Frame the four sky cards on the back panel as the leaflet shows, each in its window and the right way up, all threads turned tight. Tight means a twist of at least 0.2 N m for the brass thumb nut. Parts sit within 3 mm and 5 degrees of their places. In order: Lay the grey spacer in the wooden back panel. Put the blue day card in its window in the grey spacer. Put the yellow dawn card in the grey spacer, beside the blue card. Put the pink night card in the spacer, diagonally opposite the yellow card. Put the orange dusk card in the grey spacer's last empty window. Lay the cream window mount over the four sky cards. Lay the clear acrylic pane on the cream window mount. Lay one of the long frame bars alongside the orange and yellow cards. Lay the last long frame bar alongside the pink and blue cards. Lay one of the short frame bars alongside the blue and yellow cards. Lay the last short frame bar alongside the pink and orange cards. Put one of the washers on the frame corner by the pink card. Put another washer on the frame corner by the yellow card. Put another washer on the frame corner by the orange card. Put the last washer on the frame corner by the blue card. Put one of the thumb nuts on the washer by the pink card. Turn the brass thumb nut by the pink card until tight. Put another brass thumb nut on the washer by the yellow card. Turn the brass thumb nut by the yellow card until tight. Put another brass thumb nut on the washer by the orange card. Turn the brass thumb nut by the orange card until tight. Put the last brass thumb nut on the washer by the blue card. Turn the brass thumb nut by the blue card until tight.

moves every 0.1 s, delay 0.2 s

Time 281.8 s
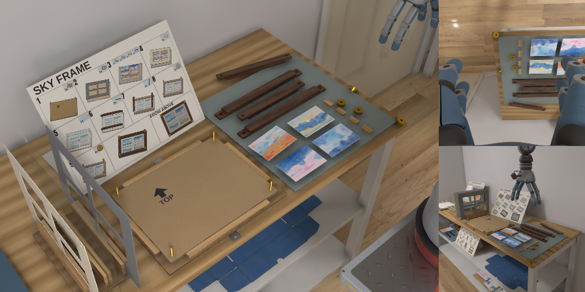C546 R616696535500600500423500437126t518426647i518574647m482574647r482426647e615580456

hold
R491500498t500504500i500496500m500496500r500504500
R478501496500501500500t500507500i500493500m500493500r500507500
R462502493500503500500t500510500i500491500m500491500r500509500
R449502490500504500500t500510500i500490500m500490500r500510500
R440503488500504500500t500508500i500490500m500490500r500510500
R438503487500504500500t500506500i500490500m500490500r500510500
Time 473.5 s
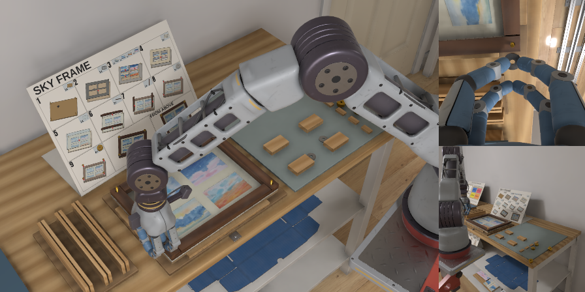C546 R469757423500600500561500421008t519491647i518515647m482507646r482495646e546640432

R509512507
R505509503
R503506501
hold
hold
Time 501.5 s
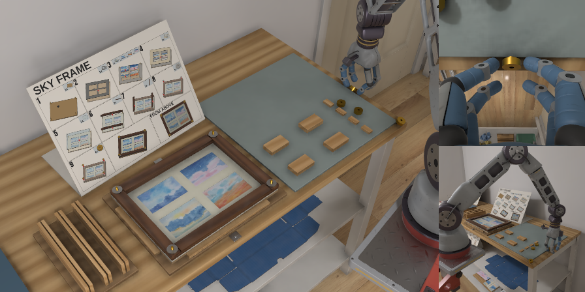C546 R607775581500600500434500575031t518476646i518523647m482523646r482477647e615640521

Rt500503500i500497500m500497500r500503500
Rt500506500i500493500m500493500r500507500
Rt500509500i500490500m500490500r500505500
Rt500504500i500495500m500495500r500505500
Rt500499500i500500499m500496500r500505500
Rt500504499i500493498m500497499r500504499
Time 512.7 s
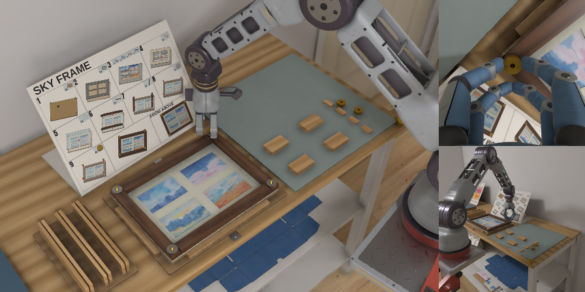C546 R494764521500600500500500400018t518484647i518518647m482506643r482494643e556641483

R506500506500559500500i502478491
R507500505500559500500i502478491
R508500503500559500500i502477491
R508500501500559500500i502478491
R508501499500559500500i502478491
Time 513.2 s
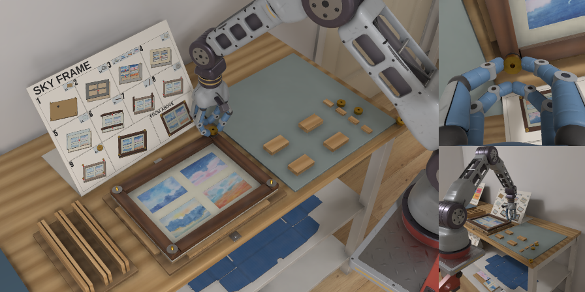C546 R497765524500600500407500464018t518484647i518518647m482506643r482494643e558641485

R508500498500559500500i502478491
R507500496500559500500i502478491
R506500494501560500500i502477491
R504500493501560500500i502478491
R503501492500559500500i502478491
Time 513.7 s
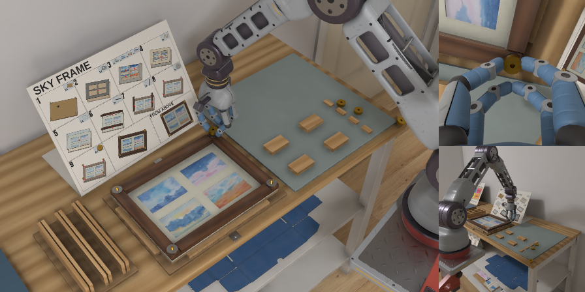C546 R501765523500600500425500566018t518484647i518518647m482506643r482494643e560639485

R501501492500559500500i502478491
R500500492500559500500i502478491
R498500492500559500500i502478491
R496500493500559500500i502478491
R494500494500559500500i502478491
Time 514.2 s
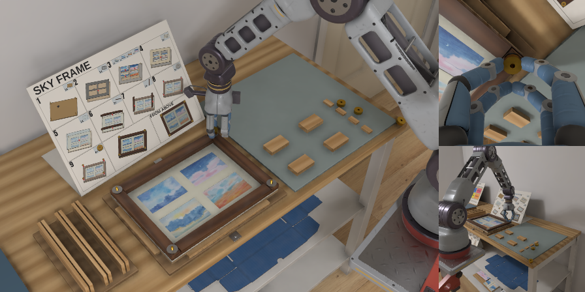C546 R502765519500600500524500597018t518484647i518518647m482506643r482494643e560637483

R493500495500560500500i503478491
R492501496500560500500i503477491
R492501498500559500500i503477491
R491500500500559500500i503478491
R493500501500550500500i503477490
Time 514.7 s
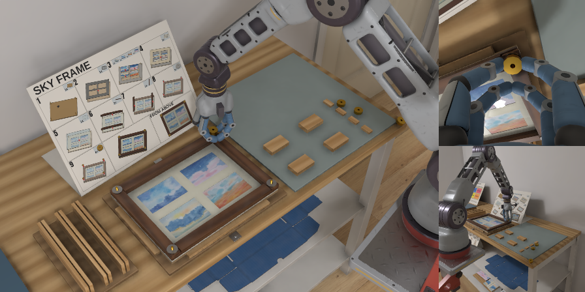C546 R499765516500600500597500523018t518484647i518518647m482506643r482494643e559638481

R496500501500528500500i503478491
Ri503477490
Ri503477490
Ri503477491
Rt500509496i502486495m500494497r500506497
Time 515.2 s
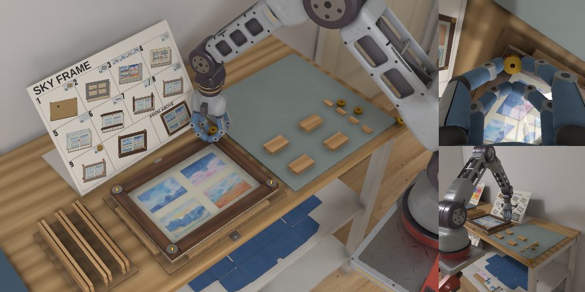C546 R496765516500600499594500466018t518484647i518518647m482506643r482494643e557639481

R500501500501499500500t500502500i500497500m500499500r500501500
R501501500501492500500t500499500i500501500m500501500r500499500
R503500499500476500500
R506500499500461500500t500499500m500501500r500499500
R508500500500450500500t500499500i500500499
R508500502500444500500t500496500i500503500m500504500r500496500
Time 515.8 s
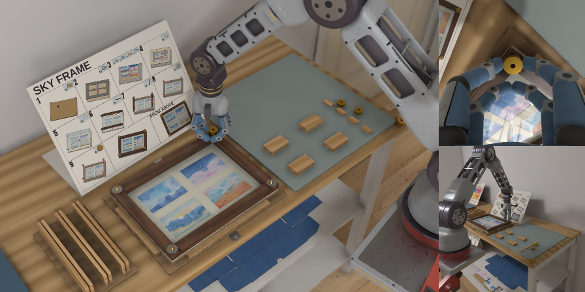C546 R497765516500600500599500490023t518483647i518521647m482507643r482492643e558638481

R508500503500442500500t500495499i500504499m500510501r500491501
R507500504500442500500i500503500m500511503r500489503
R506500506500442500500t500499500i500500499m500509503r500491503
R504500507500442500500t500501500i500498500m500506502r500494502
R503500508500442500500
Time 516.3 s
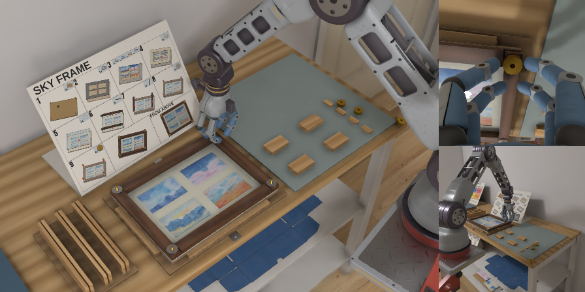C546 R501765518500600500560500580031t518477646i518524647m482517645r482483645e560637482

R501500508500442499500
R499500509500442499500i500499500r500499500
R497500508500442500500
R496500507500443500500
R495500506500443500500
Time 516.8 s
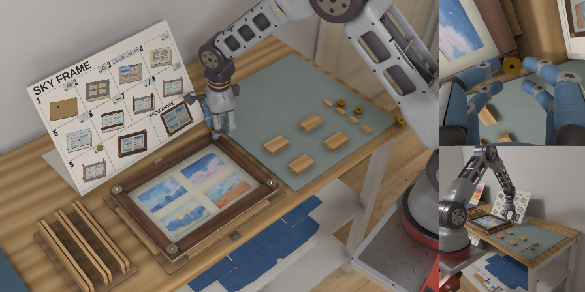C546 R502765522500600500458500591028t518478646i518522646m482521646r482479646e560638484

R493501505500442500500
R492500503500442500500
R491500502500442500500
R492500500500442500500
R492500498500442500500
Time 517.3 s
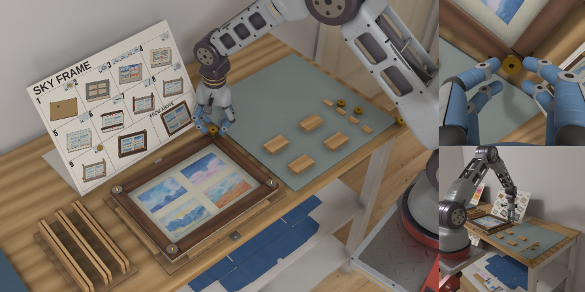C546 R499765524500600500402500518028t518478646i518522646m482521646r482479646e559640485

R492500496500442500500
R493500494500442500500
R495500493501442500500
R496499492501442500500
R498500492500442500500
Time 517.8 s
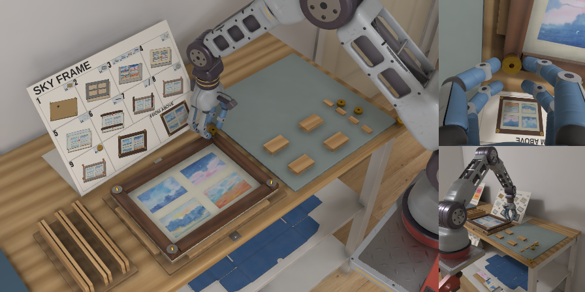C546 R495765523500600500438500422028t518478646i518522646m482521646r482479646e557642485

R500500491500442500500
R502500492500442500500
R504500492500442499500
R504500494500451499500
R502500496500473500500
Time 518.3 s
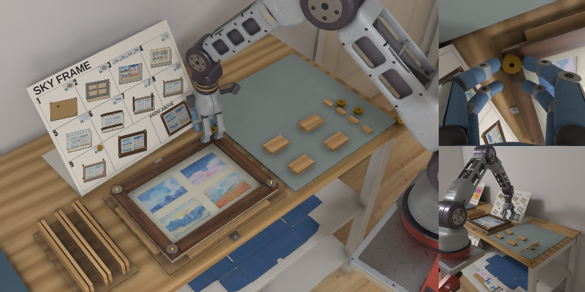C546 R494765518500600500549500413028t518478646i518522646m482521646r482479646e556640482

R501500499
R500500500500499500500
hold
R500500500t500502500i500498500m500498500r500502500
R500500500500502500500t500504500i500495500m500495500r500505500
R500500501500505500500t500504500
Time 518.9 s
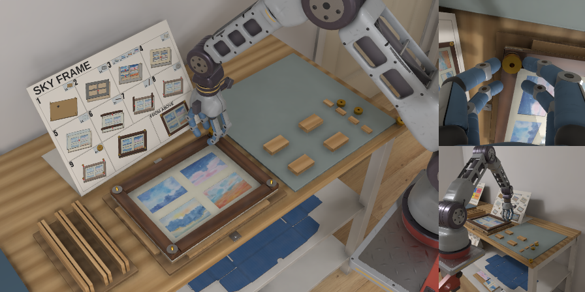C546 R495765517500600500576500435028t518478646i518522646m482521646r482479646e557639482

R499500502500511500500t500504500i500499500m500495500r500505500
R498500503500523500500t500502499i500496499m500497499r500503499
R497500505500540500500t500505498i500490496m500493497r500507497
R497500507500554500500t500509496i500484494m500488495r500512495
R498500508500559500500
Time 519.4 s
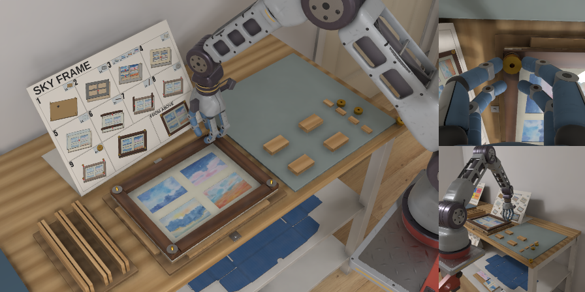C546 R495765518500600500562500422022t518482647i518520647m482515646r482485646e557640482

R499500509500560500500t500510496i500485495m500493497r500508497
R501500509500560500500
R503500508500560501500t500510497r500504499
R505500507500560501500
R506500506500560500500
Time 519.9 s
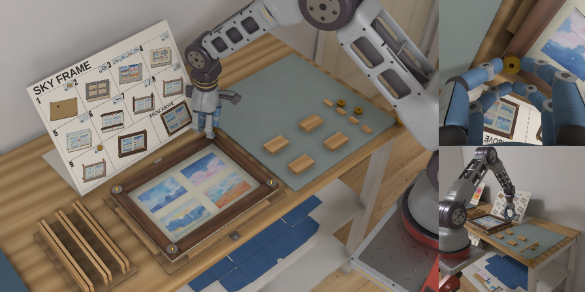C546 R494765522500600500463500407019t518483646i518518646m482506642r482494642e556642484

R508500505500559500500
R509500503500559500500
R509500501500560500500
R508500499500560500500
R508500497500560500500
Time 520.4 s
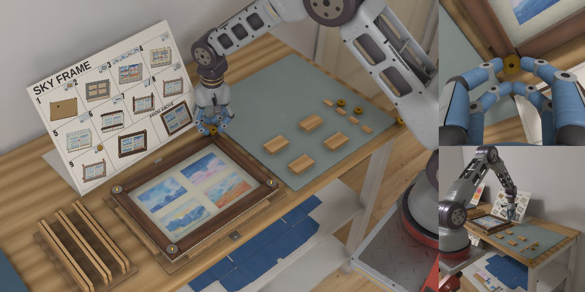C546 R498765525500600500400500491019t518483646i518518646m482506642r482494643e558640486

R507500495500560500500
R506500493500560500500
R504500492500560500500
R503500492500560500500
R501500491500560500500
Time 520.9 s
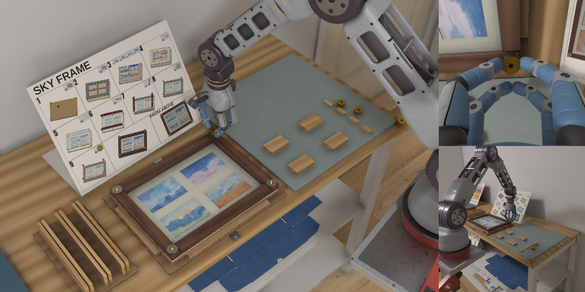C546 R502765523500600500448500585019t518482646i518517646m482506642r482494643e560638485

R499500491500560500500
R497500492500560500500
R495500493500560500500
R494500494500560500500
R492500496500560500500
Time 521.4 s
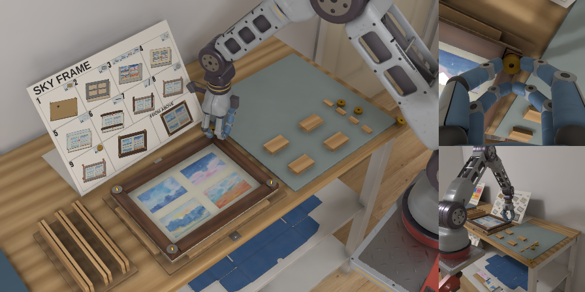C546 R502765518500600500543500590019t518482646i518517646m482506642r482494643e560637482

R491500497500560500500
R491500499500560500500
R493500500500551500500
R496500501500528500500
hold
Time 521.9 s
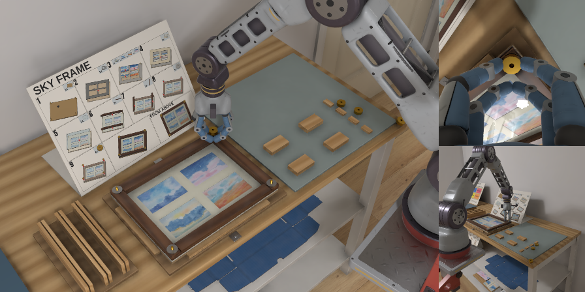C546 R498765516500600500600500490019t518483646i518517646m482506642r482494643e558638481

hold
Rt500509497i499488496
R501500499501496500500t500504499i500495499m500499500r500501500
R503500499501481500500t500499500i500501500m500501500r500499500
R505500499500465500500
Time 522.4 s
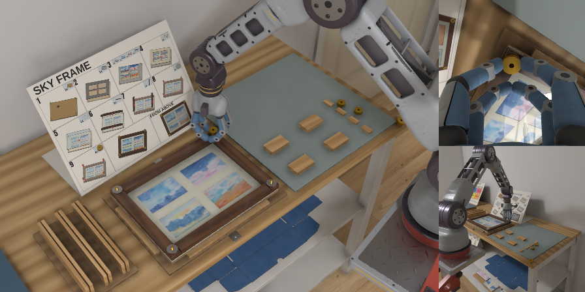C546 R497765516500600500594500466019t518483646i518518646m482506642r482494643e557639481

R507501500499452500500t500499500m500501500r500499500
R508500501500445500500i500500499m500501500r500499500
R508500503500443500500t500498500i500501500m500502500r500498500
R507500505500442500500t500497500i500503500m500503500r500497500
R506500507500442500500t500498500r500497500
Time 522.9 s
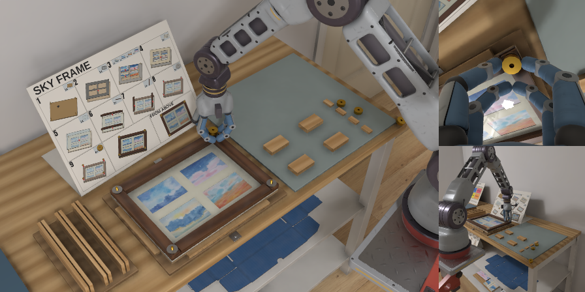C546 R499765516500600500595500532024t518480647i518520647m482508643r482492643e559637481

R505500508500442500500i500501500m500507502r500493502
R503500508500442500500m500508503r500491503
R501500508500442500500m500508503r500491503
R499500509500442500500m500506502
R497500509500442500500
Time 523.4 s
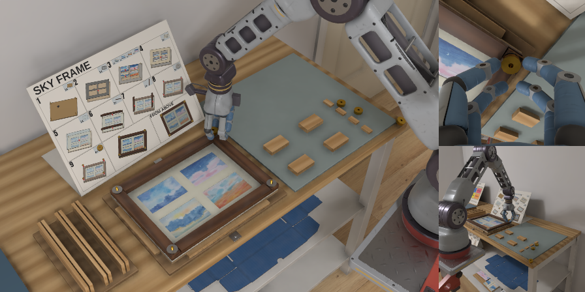C546 R502765520500600500517500599028t518478647i518522647m482515645r482485645e560637483

R496500507500442500500r500498500
R494500506500442500500
R493500505500442500500m500501500
R492500503500442500500
R491500501501442500500
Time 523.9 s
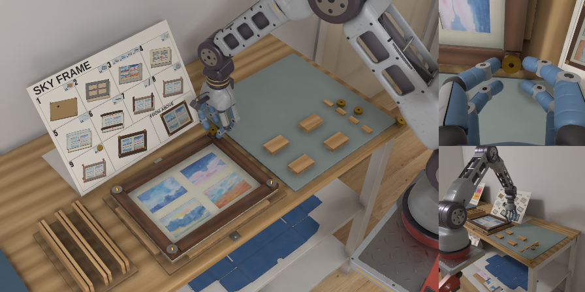C546 R501765524500600500421500562028t518478647i518522647m482521646r482479646e560639485

R491501499501442500500
R492500498500442500500
R493500497500442499500
R494500495500442500500
R494500493500442500500
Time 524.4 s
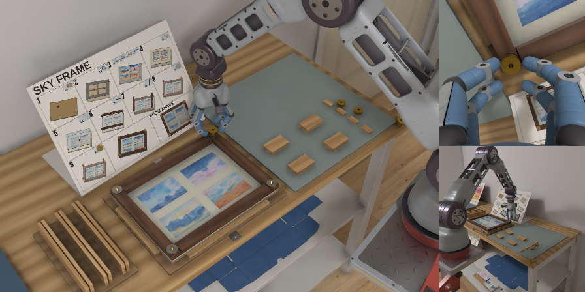C546 R497765524500600500404500470028t518478647i518522647m482521646r482479646e557641485

R496500492500442500500
R497500492500442500500
R500499492500443500500
R502500492500443500500
R504500492500442500500
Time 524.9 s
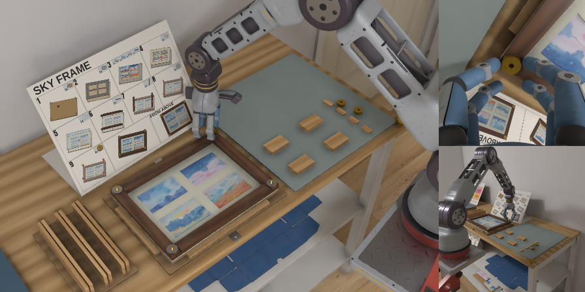C546 R494765521500600500491500400028t518478647i518522647m482521646r482479646e556641484

R504500493500446500500
R503500495500466500500
R501501498500487500500
R500500500
hold
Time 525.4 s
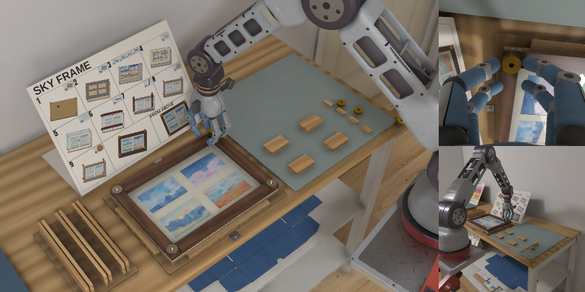C546 R495765517500600500574500433028t518478647i518522647m482521646r482479646e557639482

Rt500502500i500498500m500499500r500501500
R500500500500501500500t500506500i500495500m500495500r500505500
R499500501500503500500i500495500
R499500501500509500500t500501500i500495500m500495500r500505500
R498500502500518500500t500503499i500496499m500498500r500502500
R497500504500535500500t500507497i500490496m500493497r500506497
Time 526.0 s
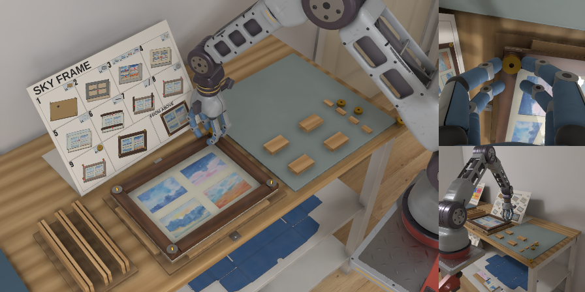C546 R495765517500600500574500433023t518481647i518520647m482518647r482482646e557640482

R496500507500551500500t500511496i500486494m500489495r500511495
R498500509500558500500t500511496i500485494m500488495r500511495
R499500509500560500500t501512496i500485494r500508497
R501500509500560500500i500484494r500504499
R503500508500560500500m500497499
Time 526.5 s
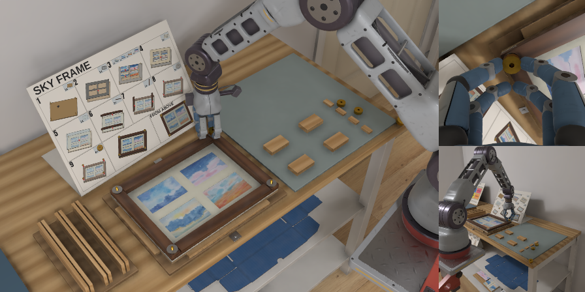C546 R494765519500600500524500403019t518483646i518518646m482508643r482491643e556641483

R505500507500560500500t500511496
R506500506500560500500
R507500504500560500500
R508500503500560500500
R509500501500560500500
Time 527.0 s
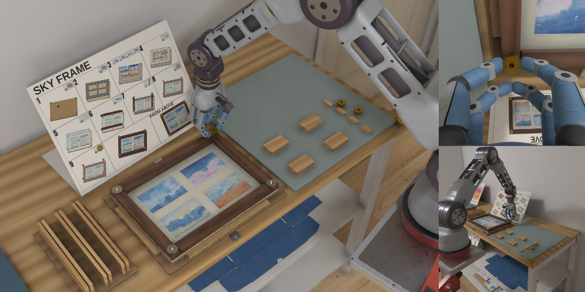C546 R496765524500600500417500444019t518483647i518518646m482506643r482493643e557642485

R509500499500560500500
R508500497500560500500t500510496i500486495m500498499r500502499
R507500495500560501500t500511496i500485495m500497499r500503499
R506500494500560501500
R504500493500560500500
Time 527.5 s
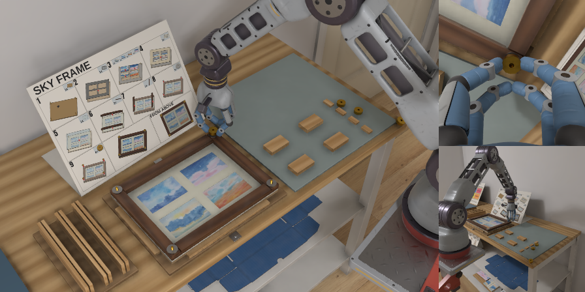C546 R500765524501600500408501539019t518483647i518518646m482506643r482493643e559640486

R502500492500560500500
R501500491500560500500
R499500491500560500500
R497500492500560500500
R495500493500560500500
